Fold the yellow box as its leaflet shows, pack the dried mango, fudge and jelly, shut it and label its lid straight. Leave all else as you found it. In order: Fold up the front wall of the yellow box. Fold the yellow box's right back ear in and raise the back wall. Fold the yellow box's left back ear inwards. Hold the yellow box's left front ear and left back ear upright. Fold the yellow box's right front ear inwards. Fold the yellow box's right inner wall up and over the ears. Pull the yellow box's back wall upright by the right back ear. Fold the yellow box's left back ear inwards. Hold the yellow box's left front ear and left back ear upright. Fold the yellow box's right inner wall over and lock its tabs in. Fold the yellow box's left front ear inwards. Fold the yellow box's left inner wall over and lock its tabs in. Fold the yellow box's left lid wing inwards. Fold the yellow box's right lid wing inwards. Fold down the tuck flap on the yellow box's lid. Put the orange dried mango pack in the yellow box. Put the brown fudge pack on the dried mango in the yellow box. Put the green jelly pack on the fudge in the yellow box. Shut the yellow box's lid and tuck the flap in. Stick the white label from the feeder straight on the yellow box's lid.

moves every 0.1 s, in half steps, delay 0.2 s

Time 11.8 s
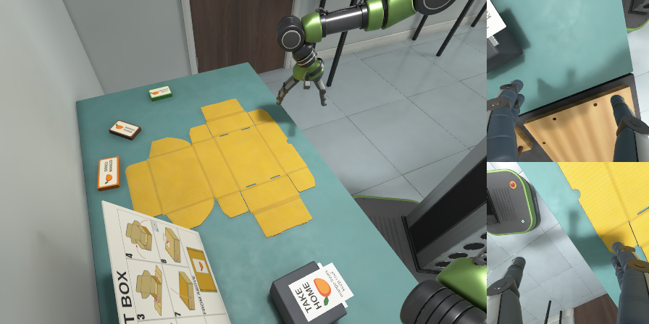C551 R550649435500600500400500509126t500425646i512574647m488574647e614562436 L580649262500600500600500491126t500575645i512426647m488426647e632573310

R502498502 L502498502
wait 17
R506502499500500502500t500501500i500499500m500499500 L500496502498498502500t500499500i500501500m500501500
R521512490501500514500t500509500i500491500m500491500 L489484513488490517500t500495500i500505500m500505500
R542522477503500526500t500512500i500488500m500488500 L475468531476480535500i500505500m500505500
R568516461504500540500t500511500i500489500m500489500 L464452558469466552500t500497500i500501500m500501500
R585496449505500548500t500510499i500490499m500490499 L459440585468456562500t500492503i500506502m500506502
R600460433505500552500t500511500i500489500m500489500 L455434611477446569500t500497501i500503501m500503501
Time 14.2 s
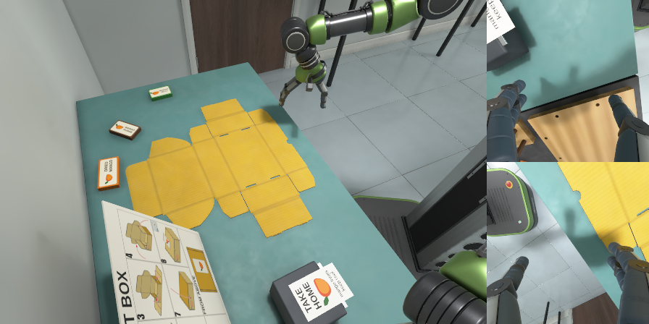C551 R553651432492600501401492509112t500435646i512564647m488564647e627569435 L577647264490599492599510497123t500571646i512431647m488431647e640576316

R605426425504500554500t500511500i500489500m500489500 L452430632487440570500t500489502i500510502m500510502
R604396419503500552500t500512500i500488500m500488500 L451432648503436568500t500483502i500514502m500514502
R600378419503498550500t500511497i500489496m500489496 L452434658514436561500t500482502i500514502m500514502
R590364422503498544500t500511493i500489492m500489492 L455438666526438552500t500510498i500493498m500493498
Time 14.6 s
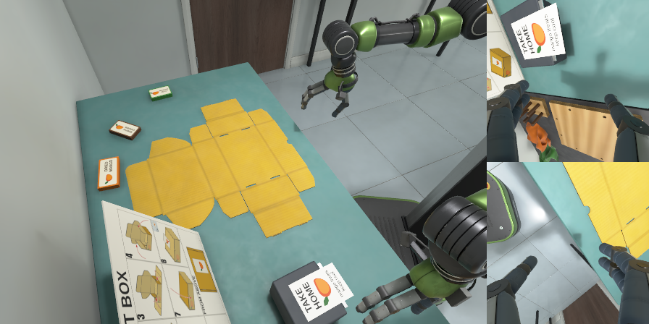C551 R569645422464593504407464509087t500447646i512551647m488551647e661577435 L568636281460587471586546521109t500563648i512437648m488437648e657577326

R585356425502500540500t500510491i500492493m500492493 L457442669535440543500
R579350427502500536500t500508499i500495499m500495499 L462444671542446534500t500516496
R573350432501500532500t500501498i500498497m500498497 L464448673545450525500
R557376446501500526500t500504499i500496499m500496499 L466450675548454517500t500502499
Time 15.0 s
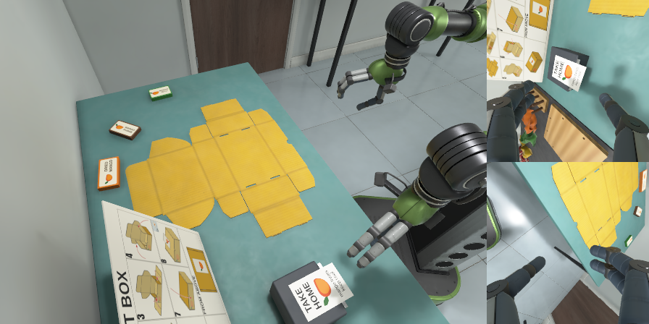C551 R584620407440580506420440507059t500462639i512538640m488538640e680576443 L560624311448578465553562558116t500567647i512434647m488434647e665577327

R536412462500500518500t500514495i500490497m500490497 L468452676551456509500
R518452480t500501498i500501500m500501500 L468454676553460503500
Rt500506498i500495498m500495498 L470454676554464496500
Rt500493498i500504497m500504497 L470456676553468490500
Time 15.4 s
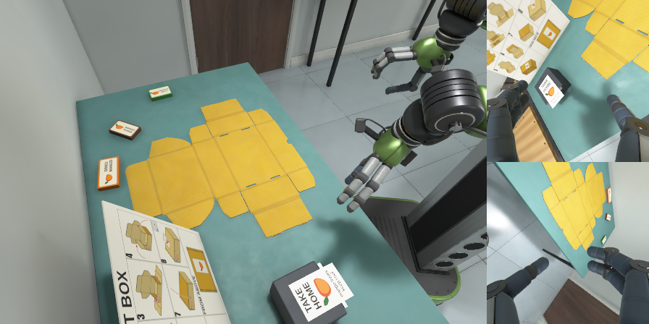C551 R592603400431572507428431507044t500471637i512532638m488532638e682575449 L555616339450582473530546584120t500569646i512433647m488433647e661577325

Rt500501499i500499499m500499499 L472456678553470486500
Rt500494498i500504498m500504498 L476458675550474481500
L478462671546478479500
L485472626533486485500
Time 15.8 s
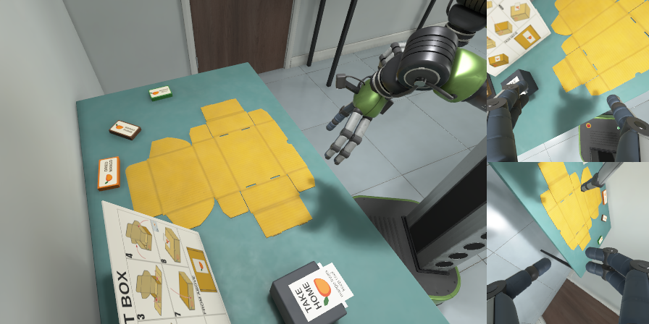C551 R592602400431572507428431507049t500467635i512533637m488533637e682575449 L550610368459591489515518597120t500569646i512433647m488433647e649577328

L492484573519492490500
hold
R504498498 L501496506504500500500
L502498500
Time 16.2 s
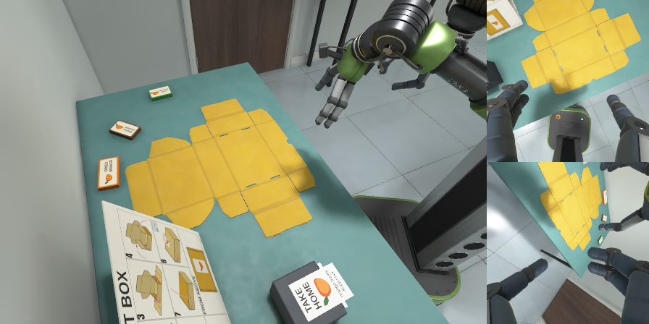C551 R592602400431572507428431507055t500463634i512535635m488535635e682575449 L548606384466594499509504599120t500569646i512433647m488433647e641576332

hold
hold
hold
B503496504
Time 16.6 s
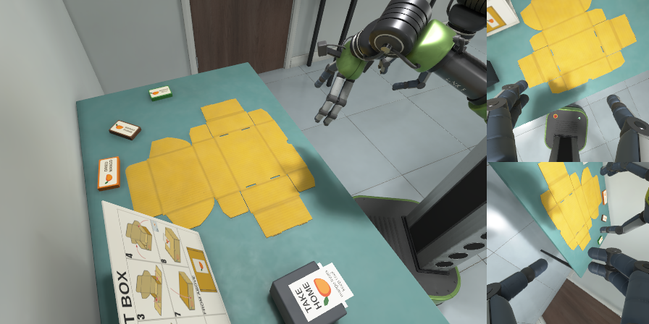C551 R592602400431572507428431507055t500463634i512536635m488536635e682575449 L548606384466594500509503600120t500569646i512433647m488433647e641576332

B508488511
B514479521
B520470530
B526462538
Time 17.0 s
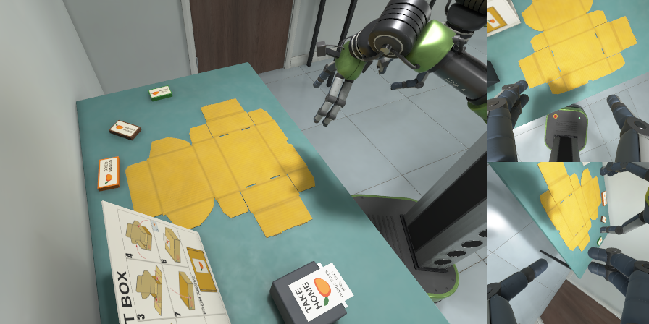C551 R589602401431572505428430504055t500463634i512536635m488536635e677575453 L546606383466594500506502600120t500569646i512433647m488433647e640576336

B531455544
B535451549
B538447553
B540445557
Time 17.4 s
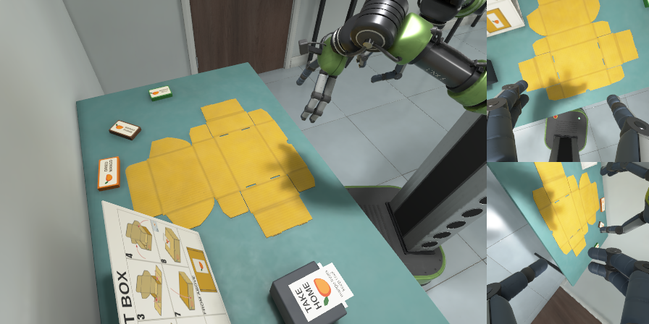C551 R576602409431572496428431496055t500463634i512536635m488536635e657575471 L535606387466594495494503600120t500569646i512433647m488433647e635576350

B541443558
B540444557
B539446555
B536449552
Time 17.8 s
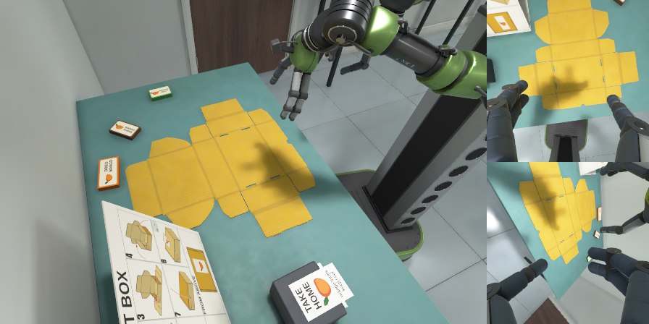C551 R557602416432572484430431484055t500463634i512536635m488536635e627575490 L520606387468594490478503597120t500569646i512433647m488433647e625576367

B533453547
B528459541
B523467534
B517475526
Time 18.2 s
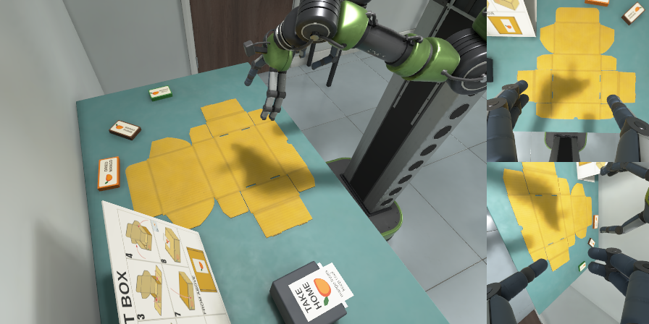C551 R540602419435572475432431475055t500463634i512536635m488536635e599575502 L508606386470594485464503593120t500569646i512433647m488433647e615576380

B511484516
B505493507
hold
hold
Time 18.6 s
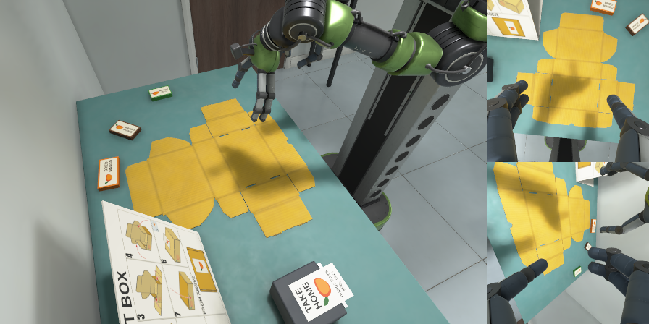C551 R533602420437572472434431471055t500463634i512536635m488536635e588575506 L503606384471594484459503591120t500569646i512433647m488433647e611576385

hold
hold
hold
hold
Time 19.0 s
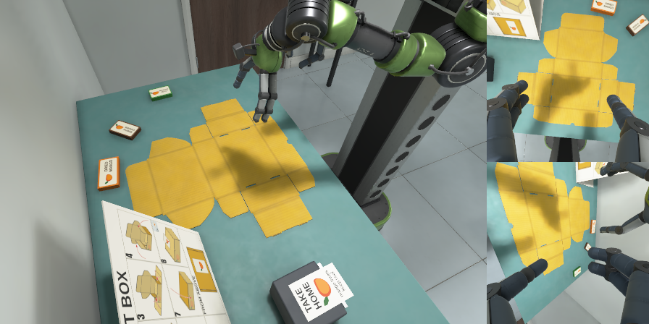C551 R534602419437572472434431471055t500463634i512536635m488536635e589575506 L504606384470594484460503591120t500569646i512433647m488433647e611576384

hold
hold
hold
R503500499 L503500499
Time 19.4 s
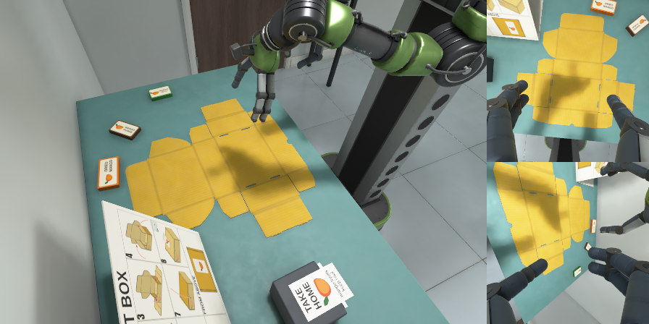C551 R534602419437572472434431471055t500463634i512536635m488536635e589575506 L504606384470594484459503591120t500569646i512433647m488433647e610576384

R502508501e501510498 L502508501e498510499
R500522500e501522498 L500520500e498522499
R502536501e500538500 L502536501e498538499
R502550501e500548500 L502548501e500548500
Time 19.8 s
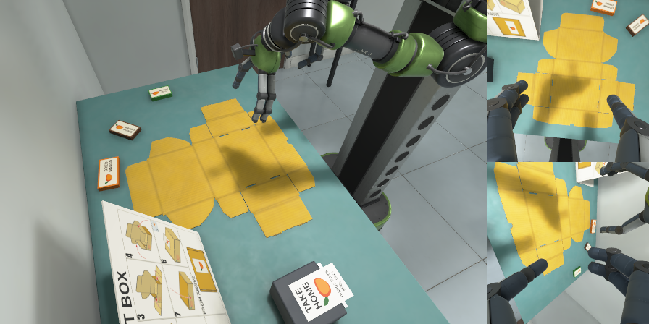C551 R534603419437572472434431471055t500463634i512536635m488536635e589576506 L504608384470594484459503591120t500569646i512433647m488433647e610577384

R502560501e501554503 L502562501e502554501
R502566501e501554503 L502566501e502556501
R502562501e501554503 L502564501e502556501
R502558501e500554500 L502558501e500554500
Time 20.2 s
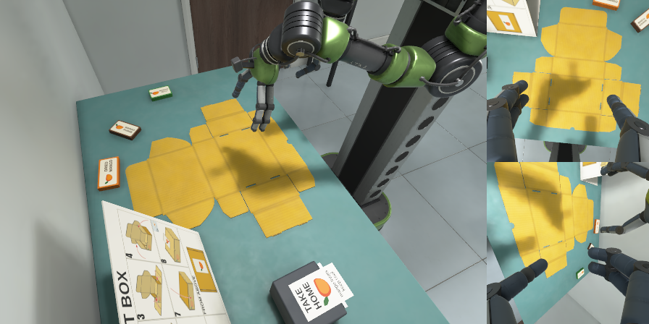C551 R534612419437572472434431471055t500463634i512536635m488536635e589584506 L504617384470594484459503591120t500569646i512433647m488433647e611585384

R502552501e500554500 L502552501e500554500
R502552501e500554500 L502550501e500554500
R502550501e499554497 L502548501e498554499
R503552499e499554497 L502552501e500554500
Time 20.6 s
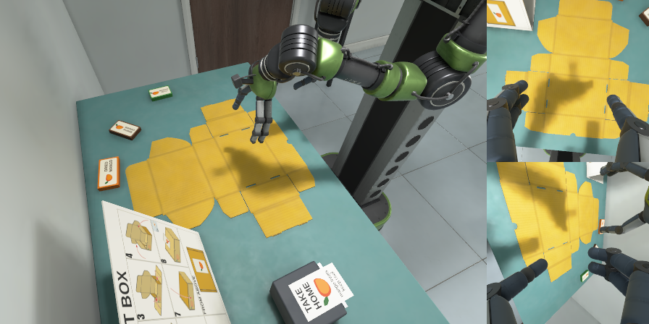C551 R534622419437572472434431471055t500463634i512536635m488536635e589593506 L504626384470594484460503591120t500569646i512433647m488433647e611594384

R503554499e500554500 L502554501e500554500
R503552499e500554500 L502552501e500554500
R502552501e500554500 L502550501e498554499
R502552501e500554500 L502552501e500554500
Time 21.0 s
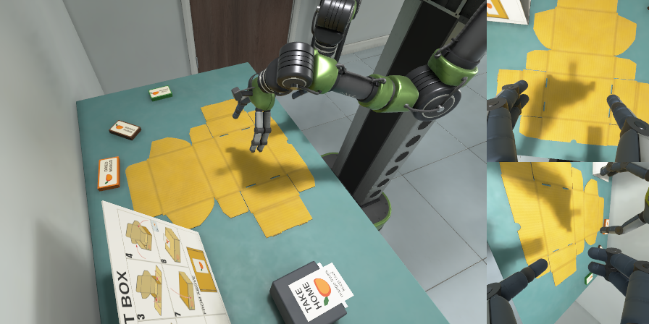C551 R534632419437572472434431471055t500463634i512536635m488536635e589602506 L504636384470594484459503591120t500569646i512433647m488433647e611603385

R502552501e500554500 L502550501e498554499
R502552501e500554500 L503554499e500554500
R502552501e500554500 L503552499e500554500
R502550501e501554498 L503552499e498554499
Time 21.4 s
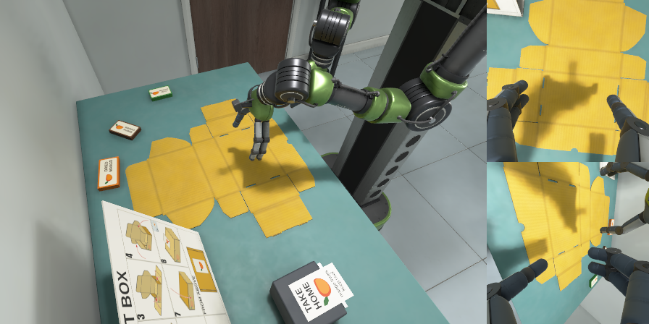C551 R534639419437572472434431471055t500463634i512536635m488536635e589611506 L504644384470594484459503591120t500569646i512433647m488433647e611612385

R502546501e499556497 L502544501e498554499
R502536501e498552495 L502534501e496550500
L502520501
hold
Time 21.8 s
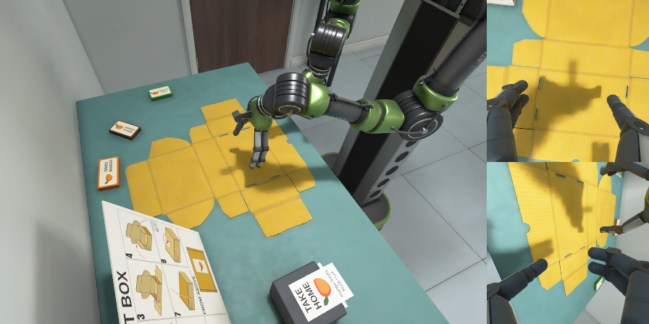C551 R534647419437572472434431471055t500463634i512536635m488536635e589620506 L504652384470594484459503591120t500569646i512433647m488433647e611621384

R502502501 L502502501
hold
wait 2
R501520503 L499536508
R502538505 L498568514499502502500
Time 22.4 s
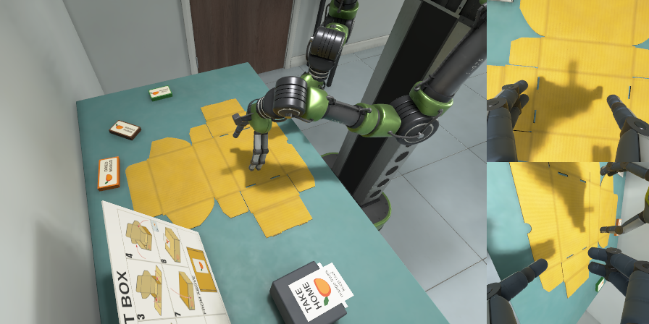C551 R534648419437572472434431471055t500463634i512536635m488536635e589622506 L504653384470594484459503591120t500569646i512433647m488433647e610623384

R501552507500502500500 L500584515
R501556507 L500574509
R501558507 L498564504497502501500
R503556508 L498558499494500498500
